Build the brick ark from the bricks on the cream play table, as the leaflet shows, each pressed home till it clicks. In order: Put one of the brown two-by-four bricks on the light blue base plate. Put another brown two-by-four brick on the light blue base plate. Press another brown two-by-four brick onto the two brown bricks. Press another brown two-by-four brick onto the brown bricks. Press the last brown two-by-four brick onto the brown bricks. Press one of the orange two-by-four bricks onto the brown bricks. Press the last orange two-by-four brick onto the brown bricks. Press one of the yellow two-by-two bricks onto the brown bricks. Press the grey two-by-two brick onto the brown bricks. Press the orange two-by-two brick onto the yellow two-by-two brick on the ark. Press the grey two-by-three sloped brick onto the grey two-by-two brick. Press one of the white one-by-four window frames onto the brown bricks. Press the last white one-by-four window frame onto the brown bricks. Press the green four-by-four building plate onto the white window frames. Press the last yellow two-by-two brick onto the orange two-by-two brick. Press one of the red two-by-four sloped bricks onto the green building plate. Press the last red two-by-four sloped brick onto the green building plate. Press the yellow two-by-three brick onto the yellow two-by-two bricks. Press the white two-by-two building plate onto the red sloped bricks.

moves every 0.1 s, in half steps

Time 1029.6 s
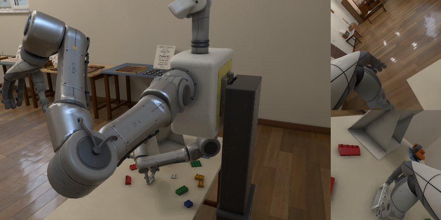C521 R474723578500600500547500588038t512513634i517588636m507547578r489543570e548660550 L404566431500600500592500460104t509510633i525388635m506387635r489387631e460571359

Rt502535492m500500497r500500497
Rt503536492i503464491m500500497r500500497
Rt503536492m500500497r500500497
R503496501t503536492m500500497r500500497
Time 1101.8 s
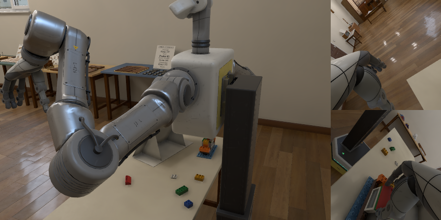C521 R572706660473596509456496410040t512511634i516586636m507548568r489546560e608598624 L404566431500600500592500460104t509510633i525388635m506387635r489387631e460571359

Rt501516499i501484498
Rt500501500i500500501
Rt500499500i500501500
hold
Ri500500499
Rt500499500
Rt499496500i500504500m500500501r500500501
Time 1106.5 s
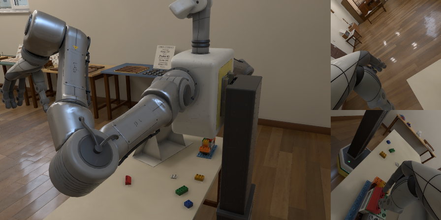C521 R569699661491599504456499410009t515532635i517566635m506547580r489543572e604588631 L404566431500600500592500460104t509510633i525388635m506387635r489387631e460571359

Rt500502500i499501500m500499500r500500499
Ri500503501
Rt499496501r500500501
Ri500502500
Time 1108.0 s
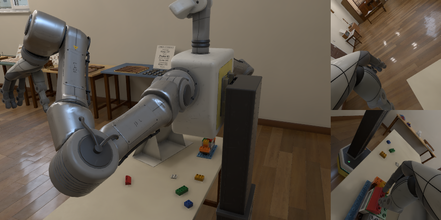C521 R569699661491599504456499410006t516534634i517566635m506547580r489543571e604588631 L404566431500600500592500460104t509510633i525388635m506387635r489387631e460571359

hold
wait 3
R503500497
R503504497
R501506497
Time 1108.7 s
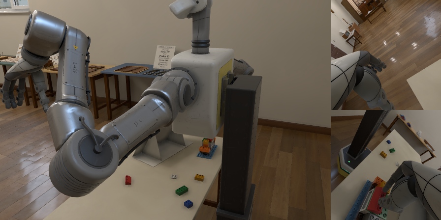C521 R570700661491599504456499410006t516534634i517566635m506547580r489543571e604589630 L404566431500600500592500460104t509510633i525388635m506387635r489387631e460571359

R499508498
R502512499
R502518499
R499518498i499503501
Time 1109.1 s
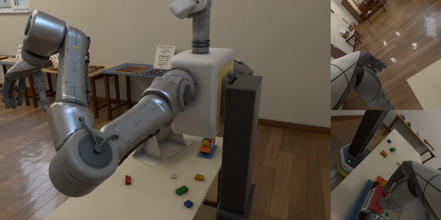C521 R570701661491599504456499410005t516534634i517565635m506547580r489543571e604591630 L404566431500600500592500460104t509510633i525388635m506387635r489387631e460571359

R501522497
R501524497498498501500i499504501
Ri499505502m500501500
hold
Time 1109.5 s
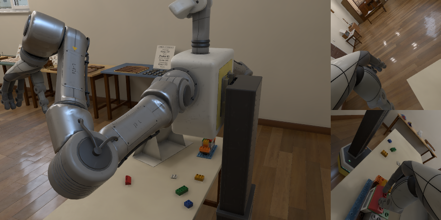C521 R569702661490599504456500410005t516534634i517564635m507547580r489543571e603592630 L404566430500600500592500460104t509510633i525388635m506387635r489387631e460571359

Ri499506502
R503514497
R503502497t500500501i499508502
R502488499
R502474499i498508501
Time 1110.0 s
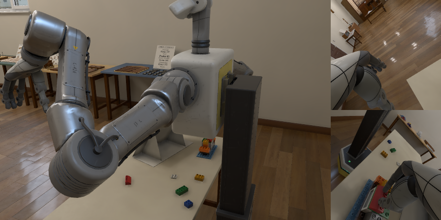C521 R569701661490599503457499410008t516534635i516569636m507548581r489543571e604591630 L404566431500600500592500460104t509510633i525388635m506387635r489387631e460571359

R499470498i499503500
R501482496t500500499i500497499
Ri501496499
hold
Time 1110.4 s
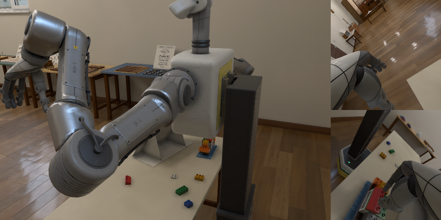C521 R569697661490599503457499410008t516534634i516569636m507548581r489543571e605587631 L404566431500600500592500460104t509510633i525388635m506387635r489387631e460571359

hold
Ri500499500
hold
R504498499
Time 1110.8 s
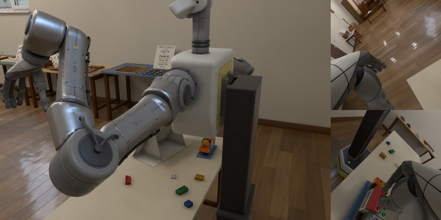C521 R569698661490599503457499410007t516534634i517567636m507547580r489543571e605587631 L404566431500600500592500460104t509510633i525388635m506387635r489387631e460571359

hold
hold
hold
R499506496
R496512495500502500500
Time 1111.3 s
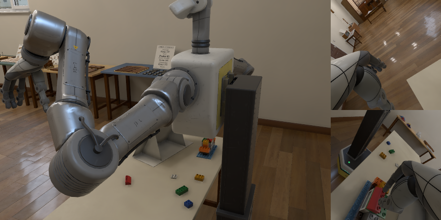C521 R570698661490599503457499410007t516534634i517567636m507547580r489543571e604588631 L404566431500600500592500460104t509510633i525388635m506387635r489387631e460571359

R496510495
R501506496
R501508497
R501510497
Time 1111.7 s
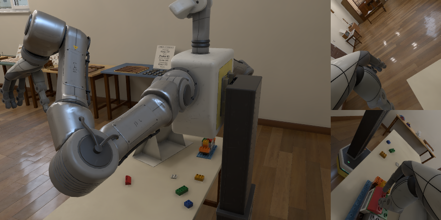C521 R569700661490599503456499410007t516534634i517567636m507547580r489543571e604590630 L404566431500600500592500460104t509510633i525388635m506387635r489387631e460571359

R501516497
R502520499
R500518500
R502522499i499502500
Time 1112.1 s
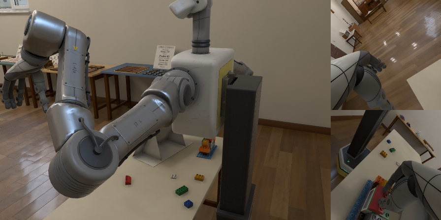C521 R569702661490599503456499410007t516534634i517566635m507547580r489543571e603592630 L404566430500600500592500460104t509510633i525388635m506387635r489387631e460571359

R502524499t500500501
Rt500502500i500499500
Rt500506499i501494499m500499497r500501498
R500520500t501511497i502489497r500500497
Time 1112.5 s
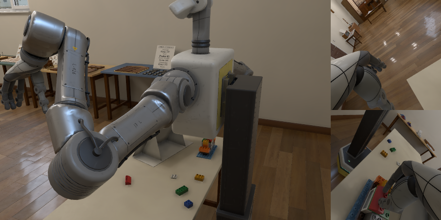C521 R569702660490599504456499410006t516534634i517565635m507547580r489544571e603592630 L404566430500600500592500460104t509510633i525388635m506387635r489387631e460571359

R500510500t501512497m500500496r500500497
R501494497t500509498i500496499m500500497r500500497
R499476498t499494502i498511503m500500502r500500503
R499464498i498511503m500500502
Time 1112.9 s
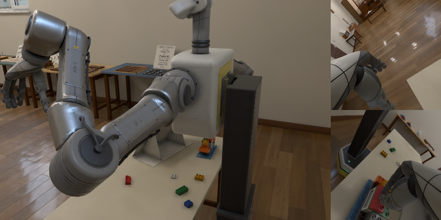C521 R569701661491599504456499410000t517541632i518559633m507547577r489544568e604589630 L404566432500600500592500460104t509510633i525388635m506387635r489387631e460571359

R501474496m500500502
Rm500500502
hold
hold
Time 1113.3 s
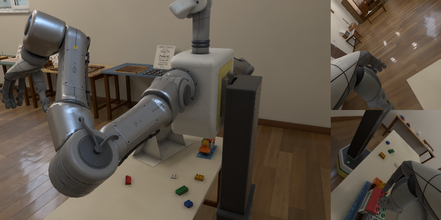C521 R569697661490599503456499410007t516534634i517567635m507547580r489543571e605587631 L404566431500600500592500460104t509510633i525388635m506387635r489387631e460571359

R502506499
R499512498
R499510498
R501508497
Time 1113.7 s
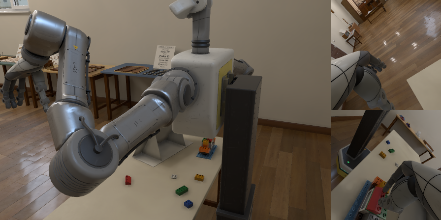C521 R569699661490599503456498410007t516534634i517567635m507547580r489543571e604589631 L404566431500600500592500460104t509510633i525388635m506387635r489387631e460571359

R503508497
R501510497
R500516500
R500520500
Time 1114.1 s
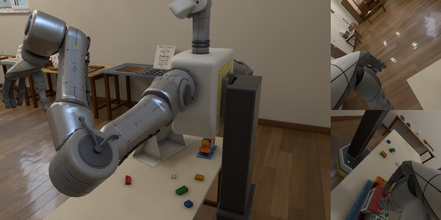C521 R569702661490599503456498410006t516534634i517566635m507547580r489543571e603591630 L404566431500600500592500460104t509510633i525388635m506387635r489387631e460571359

R501520497
R501524497
hold
Ri499503501
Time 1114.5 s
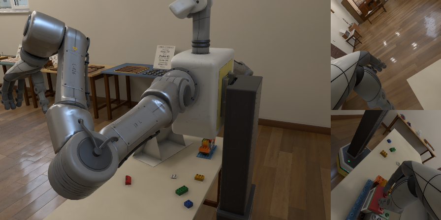C521 R569702660490599504456499410007t516533634i517565635m507547580r489543571e603592630 L404566430500600501592500460104t509510633i525388635m506387635r489387631e460571359

hold
Rt500501501
R502510499i499504501
R502496499
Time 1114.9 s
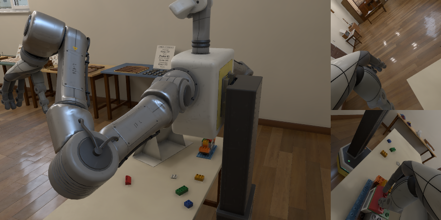C521 R569702660491599504456500410006t516534635i517566635m507547580r489543571e603591630 L404566430500600500592500460104t509510633i525388635m506387635r489387631e460571359

R500482500
R500470500
R501474496i500500501
Ri500499500
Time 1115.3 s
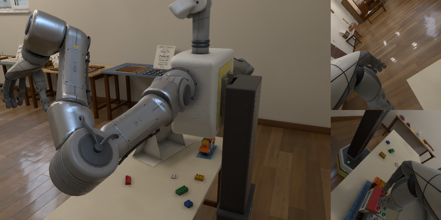C521 R569698661491599503456499410008t516534635i516569636m507547580r489543571e605587631 L404566431500600500592500460104t509510633i525388635m506387635r489387631e460571359

Rt500500499
Ri500499499
R500496500
R494480494500504500500t500496500i500503500
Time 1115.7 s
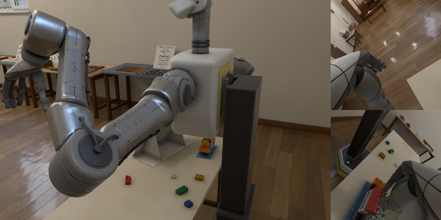C521 R569697661490599503456499410006t516534634i517567635m507547580r489543571e605586631 L404566431500600500592500460104t509510633i525388635m506387635r489387631e460571359

R480466485500512500500t499493500i500507500
R461472471499522498500t499490500i500510500
R442488458499530498500t498490500i499511500
R434504453499536498500t498490500i499511500
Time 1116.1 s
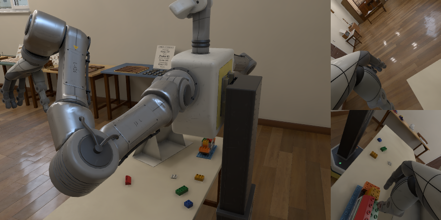C521 R561693655493600504443499418022t514524634i517577635m507547580r489543571e607579631 L404566431500600500592500460104t509510633i525388635m506387635r489387631e460571359

R432514455497536499500t498489500i499510500
R432518455498536501500t498489500i500510500
R432520455498538501500t498489500i500511500
R432522453498538501500t498490500i500511500
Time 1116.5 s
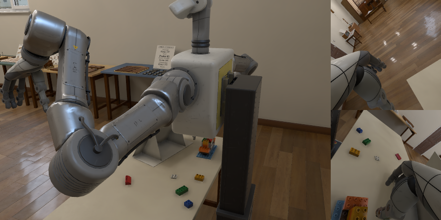C521 R546696646496600504423499436043t512510634i516591636m507547580r489543571e609581629 L404566431500600500592500460104t509510633i525388635m506387635r489387631e460571359

R432522453500536500500t498490500i500511500
R432520453500536500500t499492500
R432522453498536501500
R432522453498536501500
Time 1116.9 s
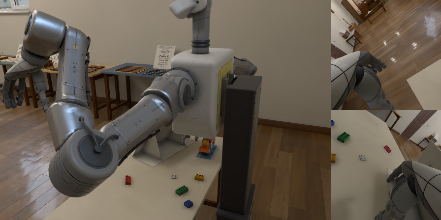C521 R532701636498600504409500459059t510500634i516602636m507547580r489543571e608587629 L404566431500600500592500460104t509510633i525388635m506387635r489387631e460571359

R432520455498536501500
R434520454498536501500
R434520454498536501500
R432520453498536501500
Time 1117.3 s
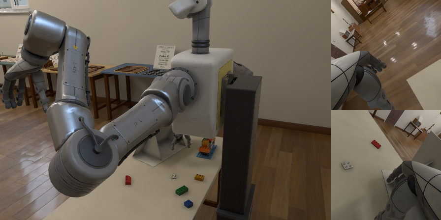C521 R519705628499600503402500481059t510499634i516602636m507547580r489543571e603595629 L404566431500600500592500460104t509510633i525388635m506387635r489387631e460571359

R432520455498536501500
R434520454498536501500e458552501
R435520456498534501500e456558496
R440518459498532501500
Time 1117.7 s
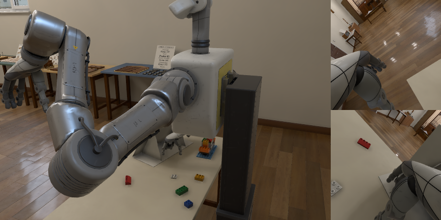C521 R503711617500600501401500512059t510499634i516602636m507547580r489543571e594606629 L404566431500600500592500460104t509510633i525388635m506387635r489387631e460571359

R450516464500528500500
R463512472500520500500
R475508481500514500500
R487502492
